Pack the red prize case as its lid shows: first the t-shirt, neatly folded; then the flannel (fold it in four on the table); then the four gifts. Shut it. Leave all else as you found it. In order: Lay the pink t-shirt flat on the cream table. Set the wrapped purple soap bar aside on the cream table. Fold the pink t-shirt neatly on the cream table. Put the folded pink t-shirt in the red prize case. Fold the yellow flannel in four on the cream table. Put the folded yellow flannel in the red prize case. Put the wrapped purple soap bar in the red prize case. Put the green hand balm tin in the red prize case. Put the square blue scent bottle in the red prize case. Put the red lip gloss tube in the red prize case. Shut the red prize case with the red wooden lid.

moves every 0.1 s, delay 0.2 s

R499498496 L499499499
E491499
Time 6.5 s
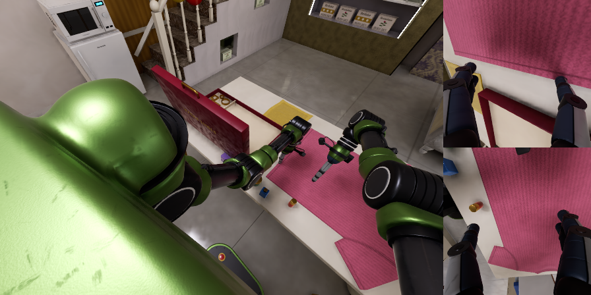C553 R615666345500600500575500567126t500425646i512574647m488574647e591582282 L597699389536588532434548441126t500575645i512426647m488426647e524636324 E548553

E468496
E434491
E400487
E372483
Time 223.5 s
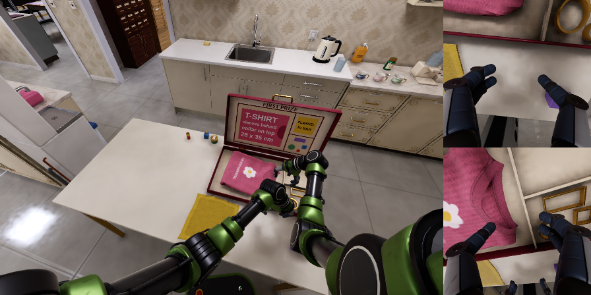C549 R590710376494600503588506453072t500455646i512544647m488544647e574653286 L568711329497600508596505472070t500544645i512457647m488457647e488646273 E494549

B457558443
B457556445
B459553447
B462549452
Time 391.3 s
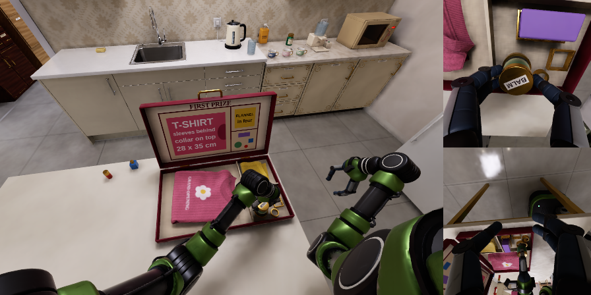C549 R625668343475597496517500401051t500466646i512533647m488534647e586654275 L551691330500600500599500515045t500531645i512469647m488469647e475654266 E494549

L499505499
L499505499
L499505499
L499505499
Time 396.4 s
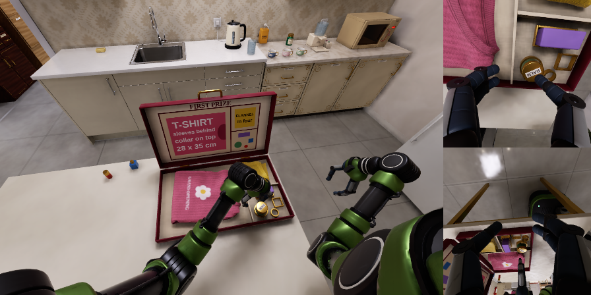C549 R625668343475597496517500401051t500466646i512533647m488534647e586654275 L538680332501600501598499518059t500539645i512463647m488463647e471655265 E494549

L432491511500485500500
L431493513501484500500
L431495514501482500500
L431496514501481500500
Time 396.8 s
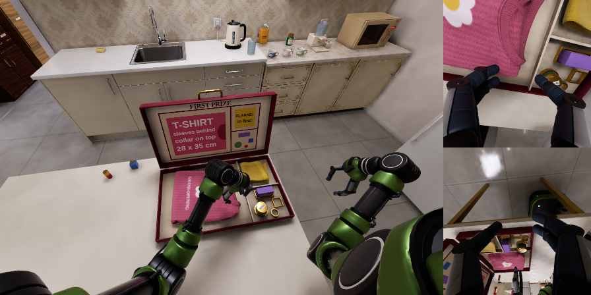C549 R625668343475597496517500401051t500466646i512533647m488534647e586654275 L519677335502600501595498531059t500539645i512463647m488463647e463658262 E494549

L432497515501480500500
L432497515501480500500
L432497516501479500500
L432497516501478500500
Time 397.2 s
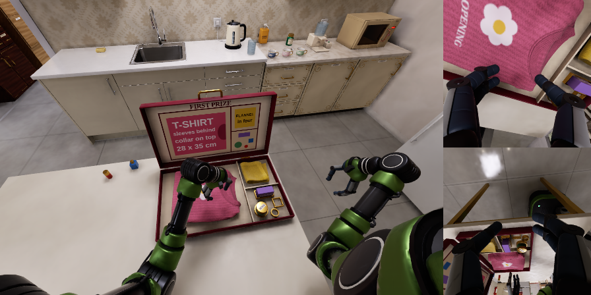C549 R625668343475597496517500401051t500466646i512533647m488534647e586654276 L498676340502600502587497549059t500539645i512463647m488463647e456660258 E494549

L432498517501477500500
L432499517501477500500
L432499518501477500500
L432499518502477500500
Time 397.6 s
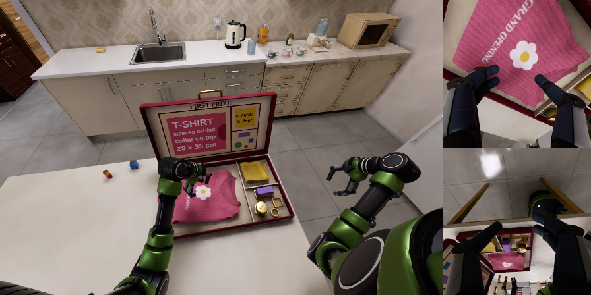C549 R625668343475597496517500401051t500466646i512533647m488534647e586654276 L476675346502600503572496569059t500539645i512463647m488463647e451660256 E494549

L433499519502476500500
L433499519502476500500
L433499519501476500500
L433500520501476500500
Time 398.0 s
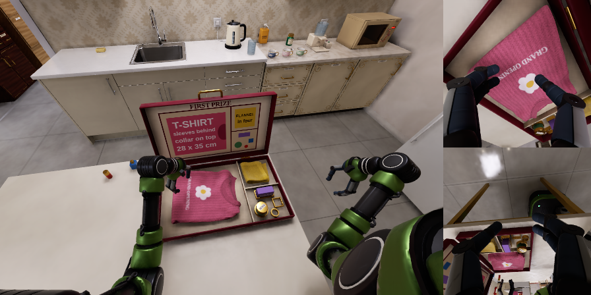C549 R625668343475597496517500401051t500466646i512533647m488534647e587654276 L458675351502600505556495583059t500539645i512463647m488463647e449660257 E494549

L434500520501477500500
L435500520501478500500
L437500520501479500500
L439500519501480500500
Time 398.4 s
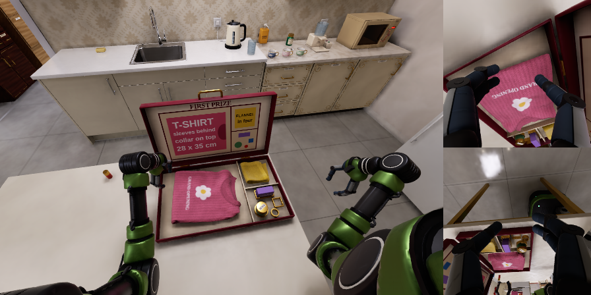C549 R625668343475597496517500401051t500466646i512533647m488534647e587654275 L436675358501600506531494595059t500539645i512463647m488463647e444659262 E494549

L442501519502481500500
L444501519502482500500
L447501520501483500500
L450501521501485500500
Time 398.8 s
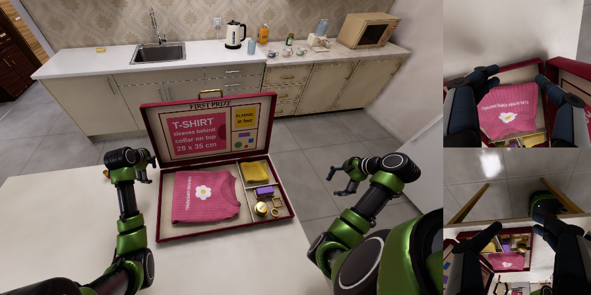C549 R625668343475597496517500401051t500466646i512533647m488534647e587654275 L420675363500600507513493599059t500539645i512463647m488463647e441657266 E494549

L454501522501486500500
L457501524501487500500
L462502525501488500500
L465503526501489501500
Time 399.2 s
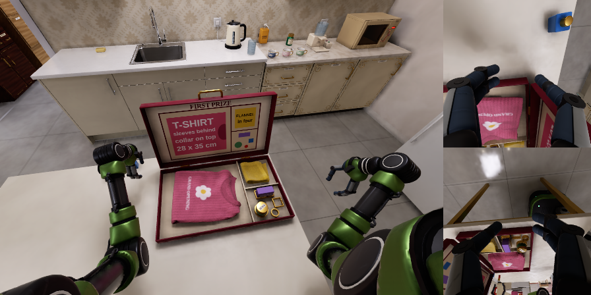C549 R625668343475597496517500401051t500466646i512533647m488534647e587654275 L405676370500600507497493600059t500539645i512463647m488463647e436654273 E494549

L469504527501491501500
L471504527501492500500
L474504526501493500500
L477505524501493500500
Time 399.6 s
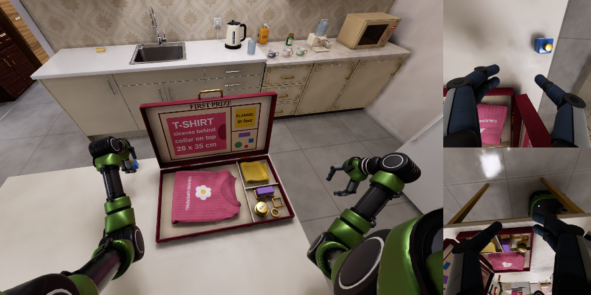C549 R625668343475597496517500401051t500466646i512533647m488534647e587654275 L395677378499600508486492599059t500539645i512463647m488463647e431650280 E494549

L479505523501494500500
L481506522501494500500
L483506520
L486508518500496500500
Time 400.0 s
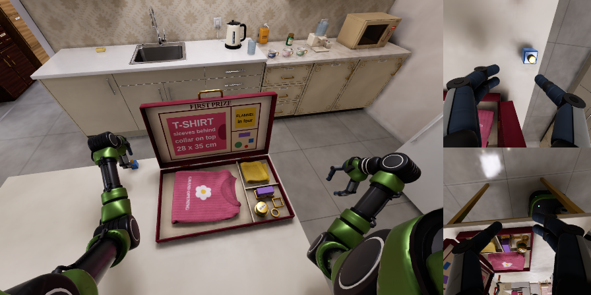C549 R625668343475597496517500401051t500466646i512533647m488534647e587654275 L388679386499600508479492597059t500539645i512463647m488463647e427646287 E494549

L489510515
L492511512
L495512509
L496511506
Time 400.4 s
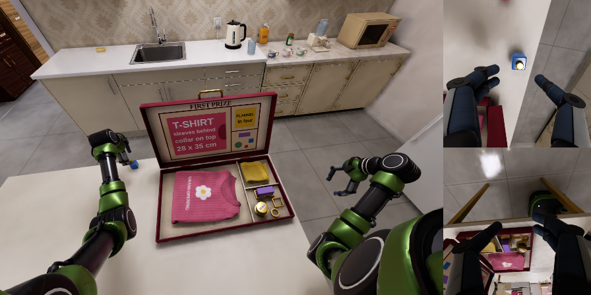C549 R625668343475597496517500401051t500466646i512533647m488534647e587654275 L384681392498600508475492597059t500539645i512463647m488463647e424641292 E494549

L498510503
L499508501
L499505500
hold
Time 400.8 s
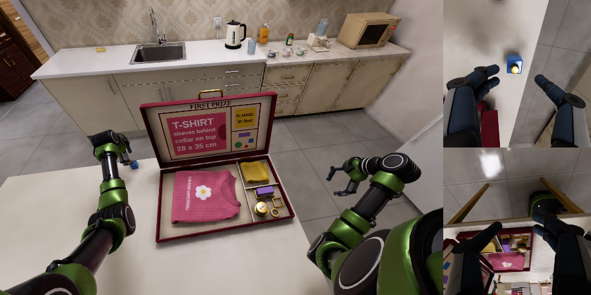C549 R625668343475597496517500401051t500466646i512533647m488534647e587654275 L383685394498600508475492596059t500539645i512463647m488463647e424639294 E494549

hold
hold
L500503499
L500507499
L500511499
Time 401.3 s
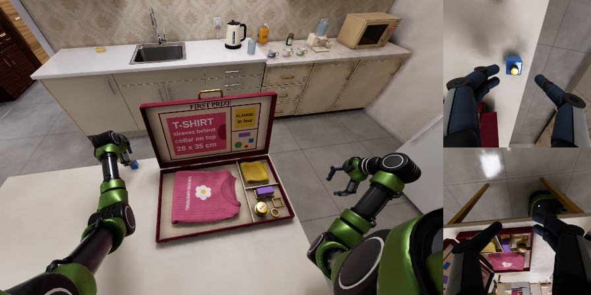C549 R625668343475597496517500401051t500466646i512533647m488534647e587654275 L382686394498600508475492596059t500539645i512463647m488463647e423639294 E494549

L500512499
L500513499
L500512499
L500513499
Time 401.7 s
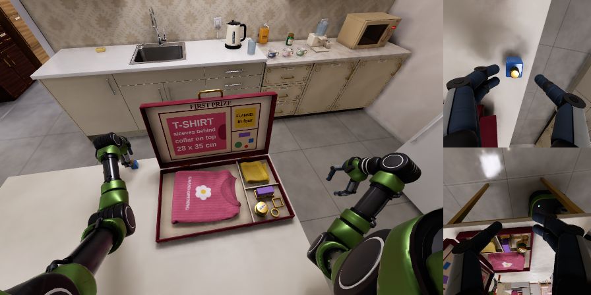C549 R625668343475597496517500401051t500466646i512533647m488534647e587654275 L382689394498600508475492596059t500539645i512463647m488463647e424639294 E494549

L500513499
L500513499
L501513499
L501512499
